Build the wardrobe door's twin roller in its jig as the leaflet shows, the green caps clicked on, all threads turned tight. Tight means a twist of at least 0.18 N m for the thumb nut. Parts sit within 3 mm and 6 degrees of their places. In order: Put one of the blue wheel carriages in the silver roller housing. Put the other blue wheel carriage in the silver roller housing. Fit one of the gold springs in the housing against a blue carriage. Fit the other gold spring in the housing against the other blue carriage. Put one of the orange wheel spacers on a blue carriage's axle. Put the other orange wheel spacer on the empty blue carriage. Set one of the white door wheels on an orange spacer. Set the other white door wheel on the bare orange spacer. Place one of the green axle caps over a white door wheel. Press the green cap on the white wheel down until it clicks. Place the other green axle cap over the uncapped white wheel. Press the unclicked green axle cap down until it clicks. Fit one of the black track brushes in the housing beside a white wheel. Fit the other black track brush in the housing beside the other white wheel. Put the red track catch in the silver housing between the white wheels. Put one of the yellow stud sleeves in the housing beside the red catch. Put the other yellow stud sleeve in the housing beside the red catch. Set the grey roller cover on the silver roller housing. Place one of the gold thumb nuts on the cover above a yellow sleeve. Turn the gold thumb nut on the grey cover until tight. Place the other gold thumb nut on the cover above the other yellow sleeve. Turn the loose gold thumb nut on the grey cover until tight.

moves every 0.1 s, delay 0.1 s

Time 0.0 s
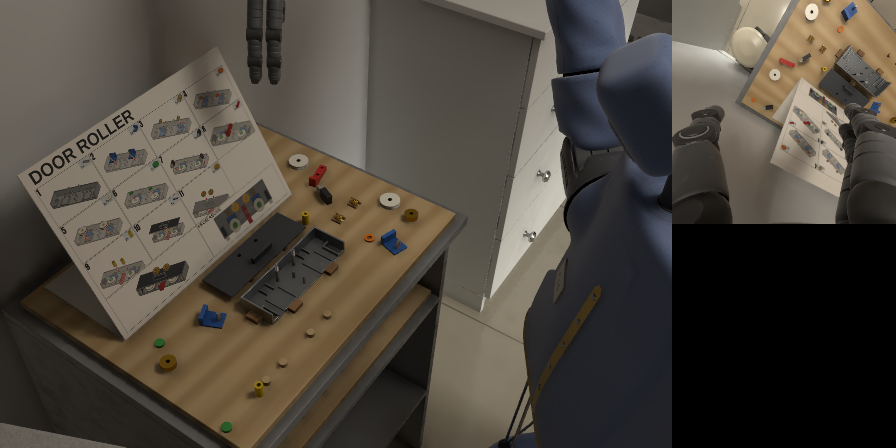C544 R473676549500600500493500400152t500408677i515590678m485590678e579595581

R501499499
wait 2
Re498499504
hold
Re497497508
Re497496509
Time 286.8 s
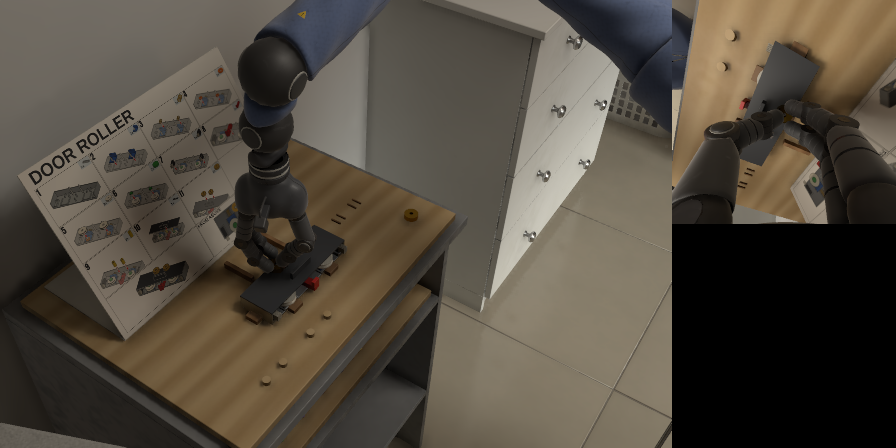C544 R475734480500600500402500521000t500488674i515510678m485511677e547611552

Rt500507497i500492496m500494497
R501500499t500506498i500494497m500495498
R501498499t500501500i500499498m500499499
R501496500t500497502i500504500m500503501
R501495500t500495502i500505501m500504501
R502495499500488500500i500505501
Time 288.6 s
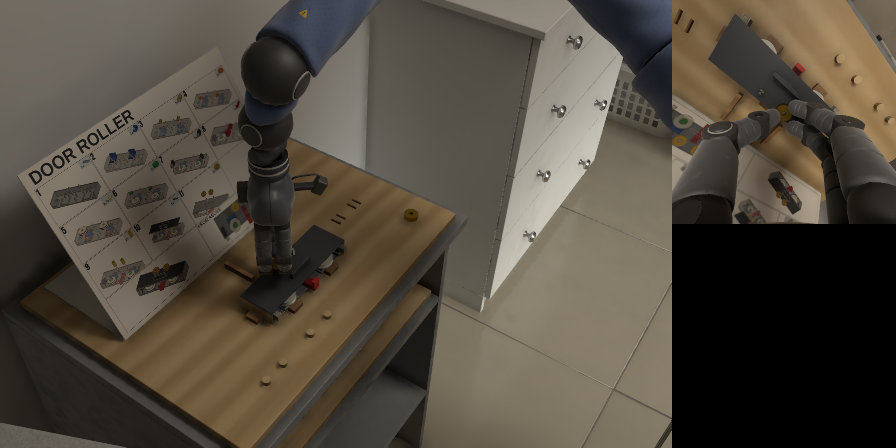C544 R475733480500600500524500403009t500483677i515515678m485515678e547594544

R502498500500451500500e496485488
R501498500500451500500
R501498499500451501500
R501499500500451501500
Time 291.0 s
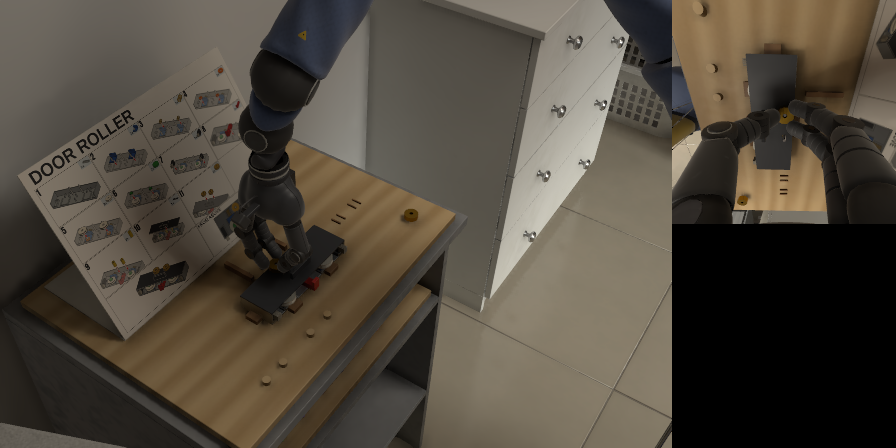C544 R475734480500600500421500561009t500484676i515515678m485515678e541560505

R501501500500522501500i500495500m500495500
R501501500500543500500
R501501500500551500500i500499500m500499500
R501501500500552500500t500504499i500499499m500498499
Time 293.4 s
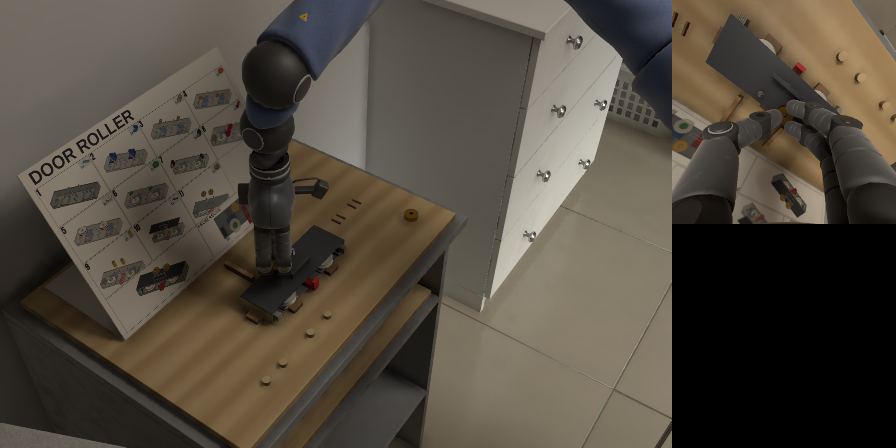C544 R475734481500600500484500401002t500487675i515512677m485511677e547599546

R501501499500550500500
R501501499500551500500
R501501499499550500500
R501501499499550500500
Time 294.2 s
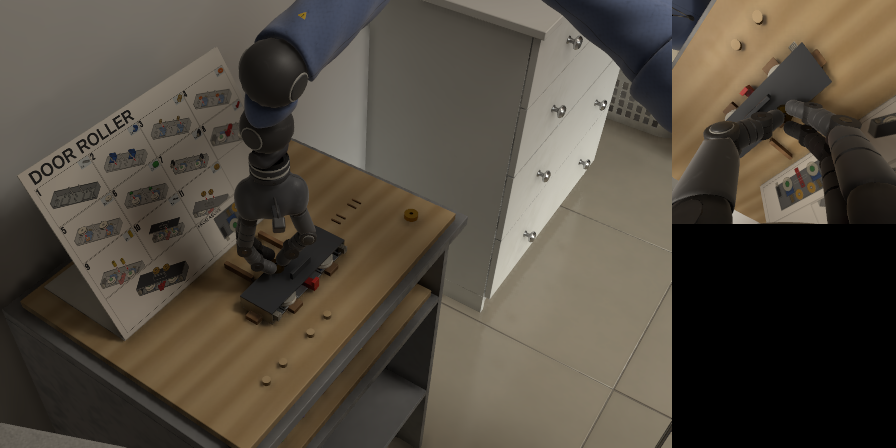C544 R475734480500600501400500504000t500489674i515511677m485510677e547611552

R501501499499520500500
hold
hold
R501499499
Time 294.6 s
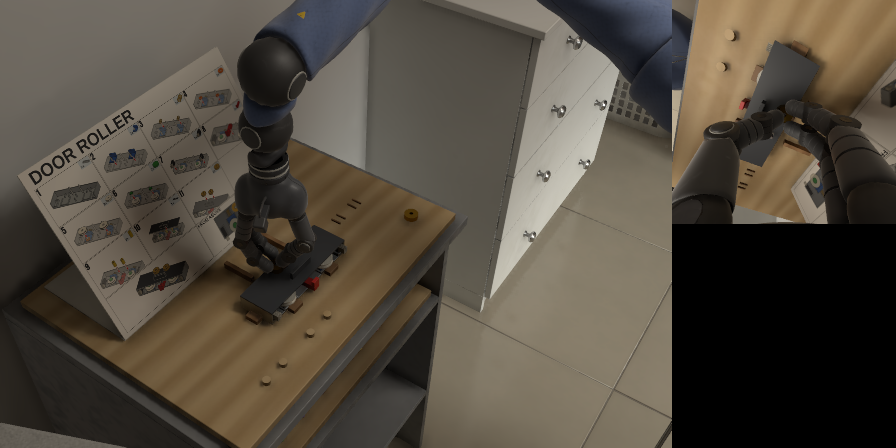C544 R475734480501600500402500521000t500489674i515511677m485510677e547612552

R501497499t500503499i500497498m500497498
R501495499500501501500t500499501i500501500m500501500
R501494499500497501500t500495502i500504501m500504501
R502495499500480501500t500495502m500505502
R502497499500462500500
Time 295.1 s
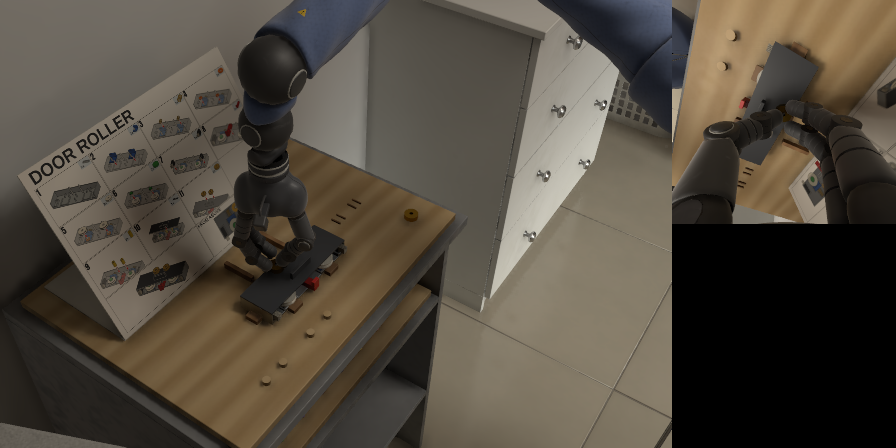C544 R475733480500600500400500509006t500485676i515513678m485513678e548610552

R502498500500453500500e498489494
R501498500500452500500
R502498500501451501500
R501499500500451501500
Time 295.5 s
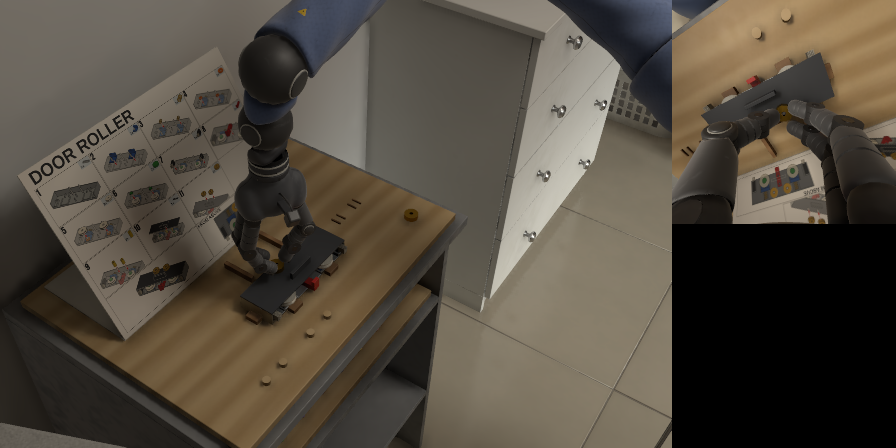C544 R475733480500600500419500442009t500483676i515514678m485515678e548605550

R501498500500452500500
R501498500500452500500e498487492
R502499499500451500500
R501498499500451501500
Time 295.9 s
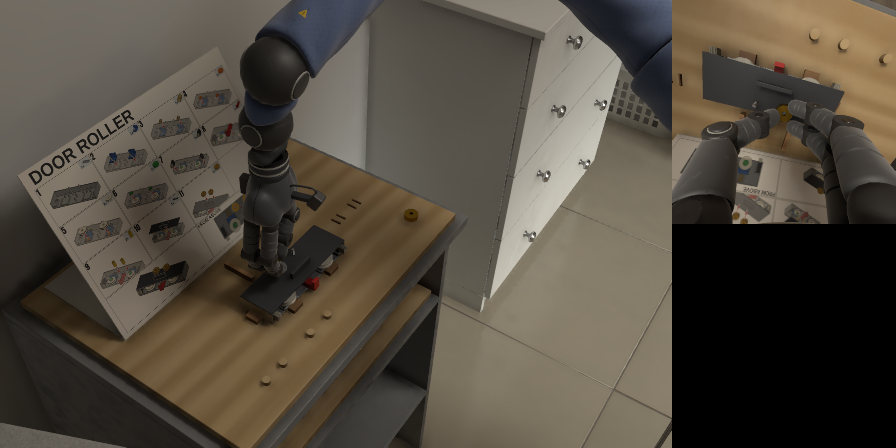C544 R475733480500600500477500403009t500483676i515514678m485515678e547599546

R501498500500451501500
R502498501500452500500
R501498500500452500500e497486490
R501498499500451501500
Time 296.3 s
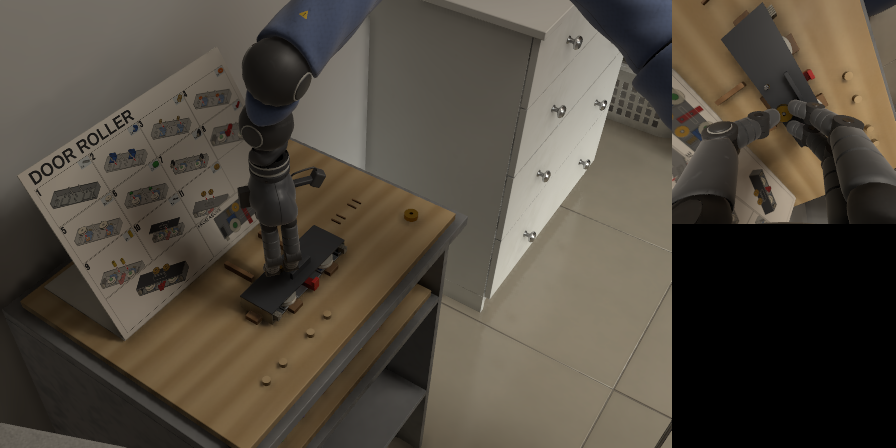C544 R475733480500600500548500412009t500483676i515514678m485515678e547592543

R501498499500451501500
R502498500500452500500
R502499500500451500500e496485487
R501498500500450501500
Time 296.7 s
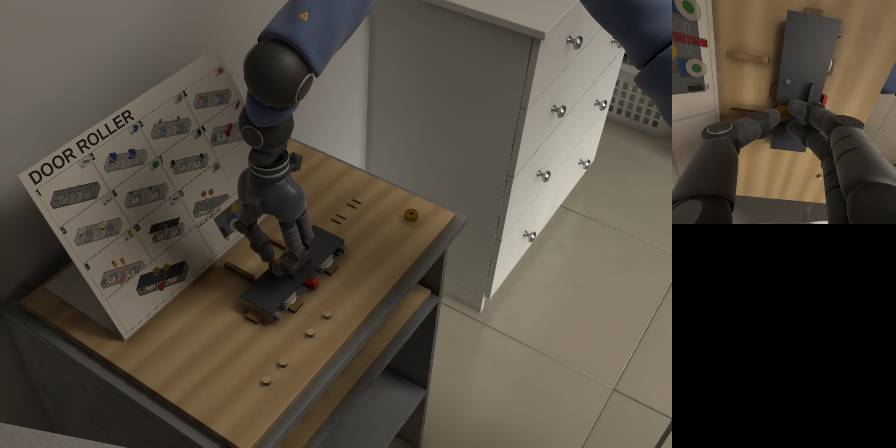C544 R475733480500600500594500466009t500483676i515514678m485515678e546585537

R501498500500449501500
R502498500500449500500
R502499500500449500500
R501498500500449500500e496486483
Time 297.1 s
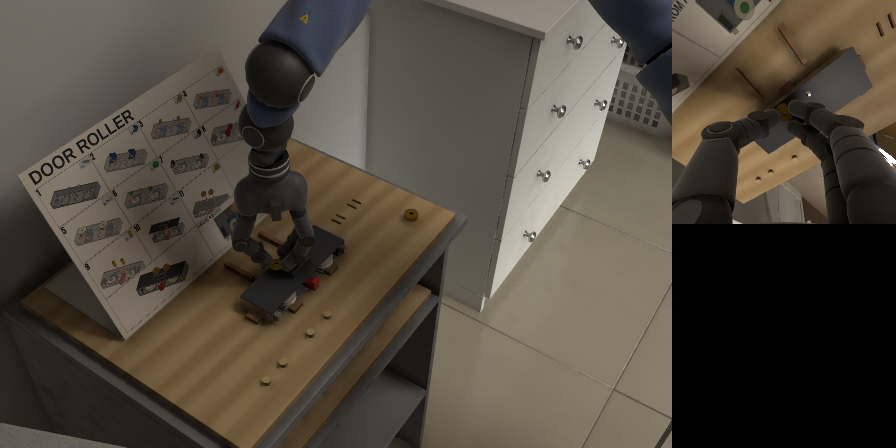C544 R475733480500600500592500540009t500483676i515514678m485515678e545578531

R501498500500449501500
R502498499500449501500
R502498500500448500500
R502498500500449500500e493487480
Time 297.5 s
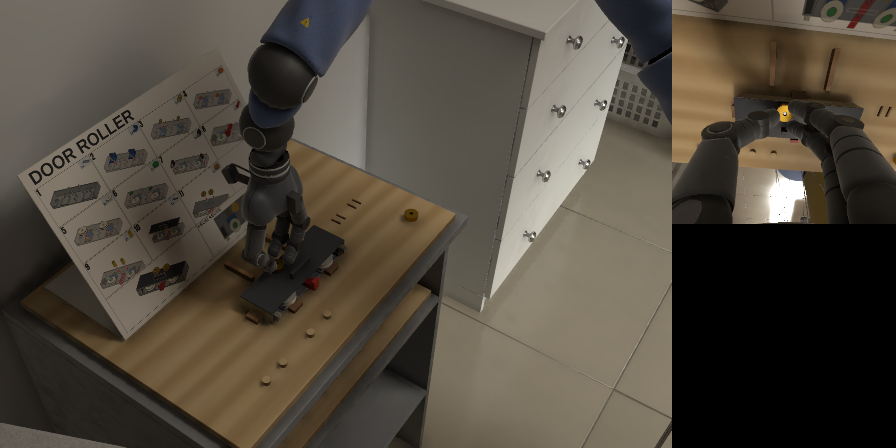C544 R475733480500600501538499592009t500483676i515514678m485515678e544571523

R501498500500449500500
R501498500500449500500
R501499500499449500500
R501498500499450501500
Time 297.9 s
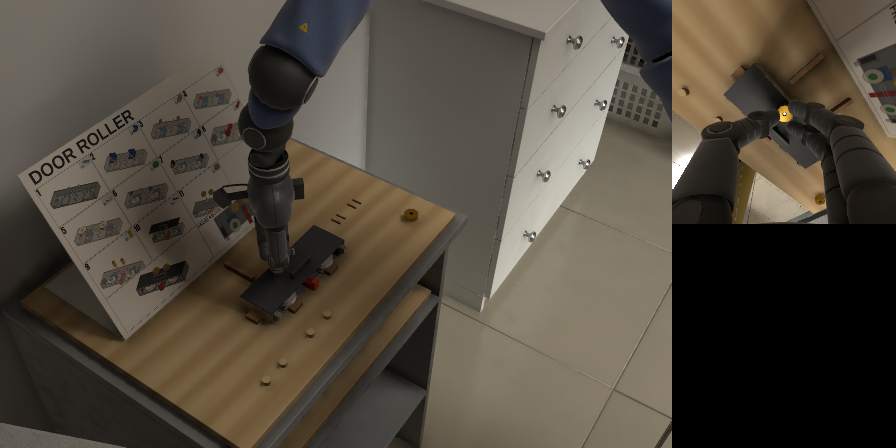C544 R475733480500600500464500593009t500483676i515514678m485515678e543564514

R502498500500450501500e493489477
R502500500500460500500
R501504500500481500500
R501506501
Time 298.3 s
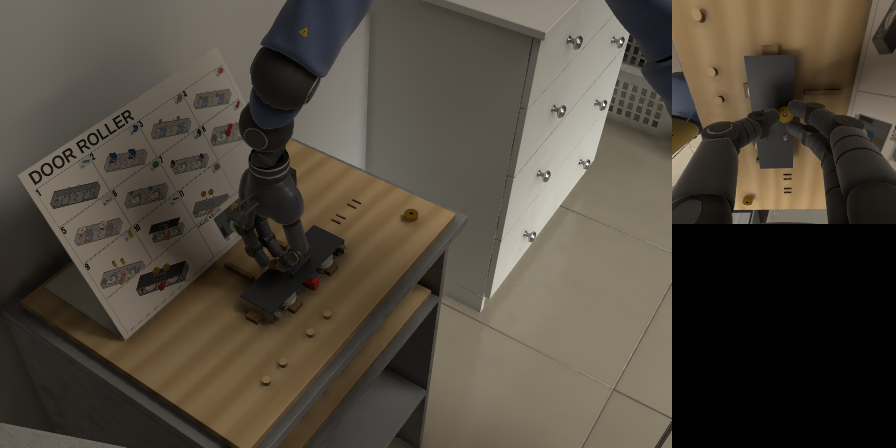C544 R475734480500600500421500562009t500483676i515514678m485515678e541560506

hold
hold
R501502500500521500500m500495500
R501502500500542500500t500499500
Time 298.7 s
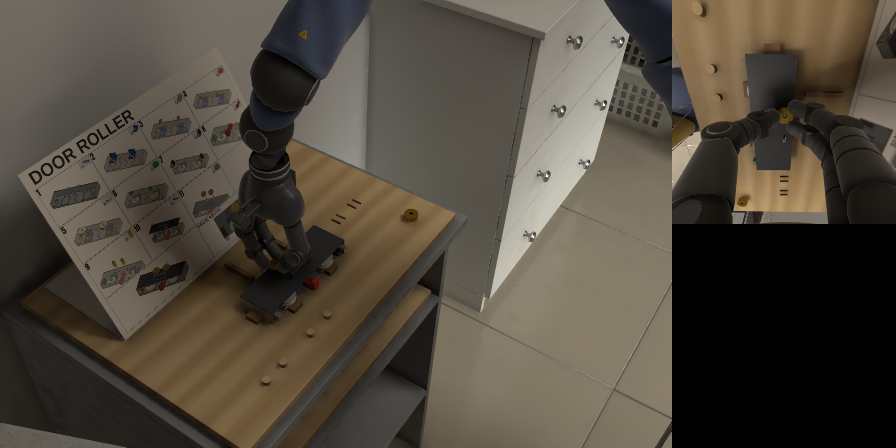C544 R475734480500600500428500569009t500483676i515514678m485515678e541561508

R501501500500552500500m500494499
R501501500500552500500m500493499
R501501499500552500500t500504499i500497499m500495498e500519521
R501501499500552500500
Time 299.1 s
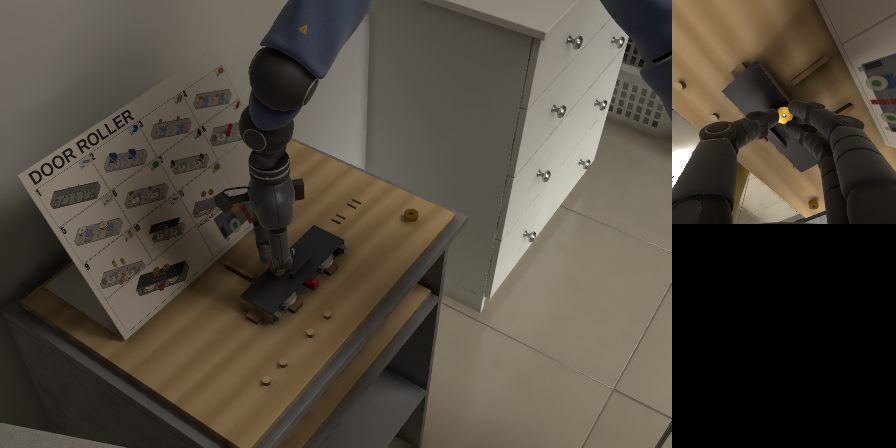C544 R475734480500600500495500600008t500482676i515514678m485512679e543567518

R501501499501552500500
R501501500501553500500
R501501500500553500500
R501501500500552500500e500521519
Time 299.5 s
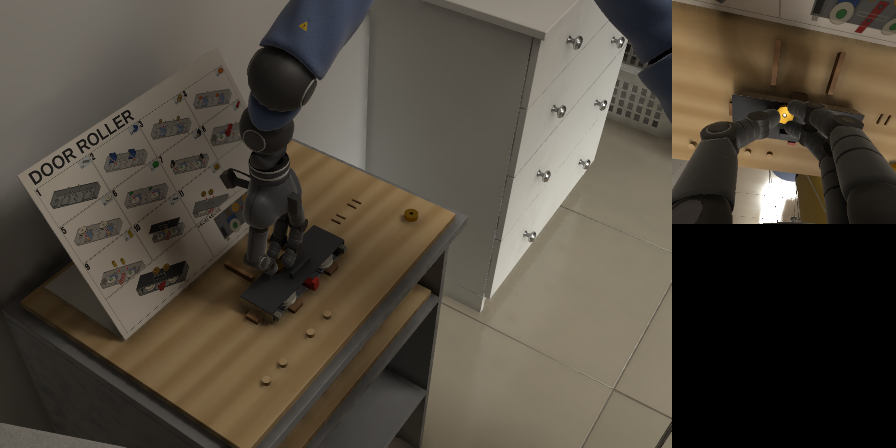C544 R475735480500600500565500576007t500484676i515514678m485512678e544575527

R502501500500552500500
R502501500500552500500
R502501500500553499500
R502501500500553499500e497521513
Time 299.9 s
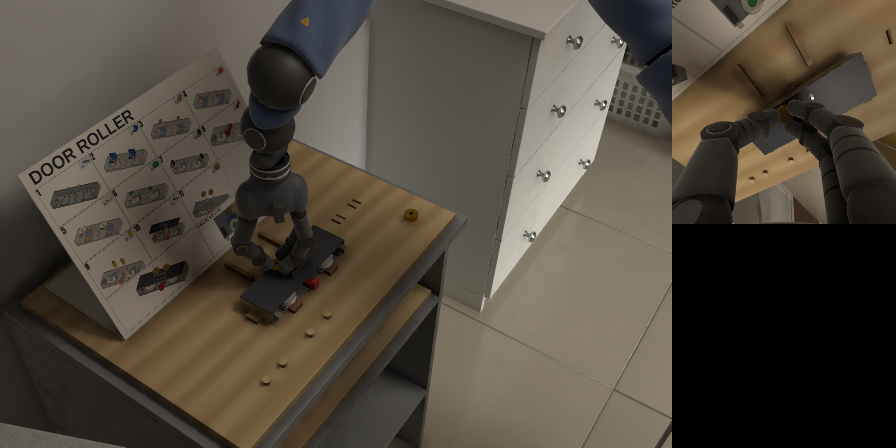C544 R475735480499600499599501511006t500484676i515513677m485512678e546582535

R502501500501552499500
R502501499501552499500
R502501500500551500500
R502501500500550500500
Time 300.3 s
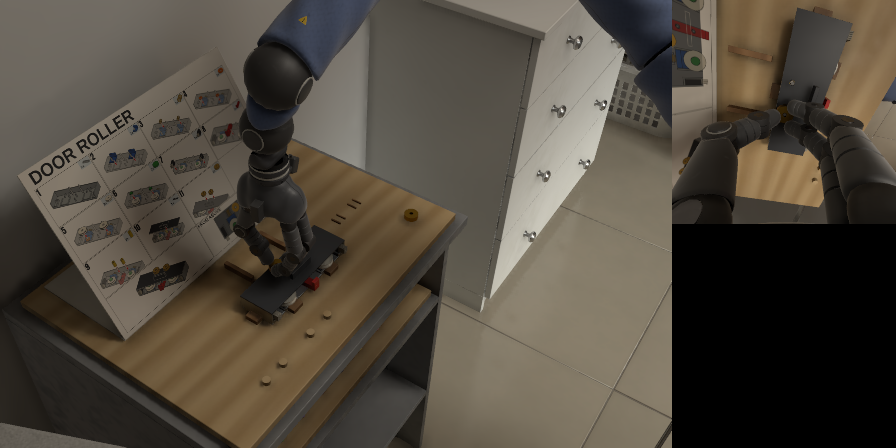C544 R475735480499600500580501440006t500484676i515513677m485511678e546589540

R502500500500549499500
R502501499500550499500e498520510
R502501499500550500500
R502501499500551500500
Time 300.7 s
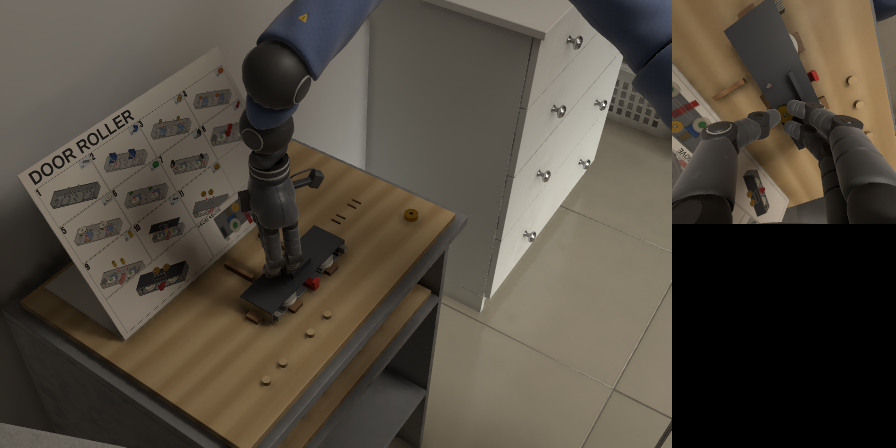C544 R475735480499600500521500402005t500484676i515513677m485511678e547596545

R502501500500551499500
R502501500499550499500e499518508
R501501499499550500500t500504499i500498499m500496498
R502501499500551500500
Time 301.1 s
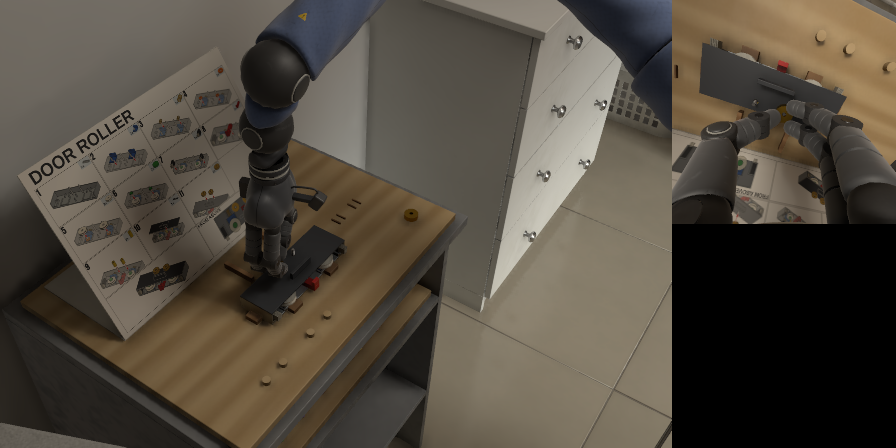C544 R475734480500600500450500413005t500484675i515512677m485511678e547602548

R501501499500546500500t500505498i500497499m500495498
R501502499500529500500t500505499i500496499m500494498
Rt500505499
R502502499t500505499i500496498m500495498
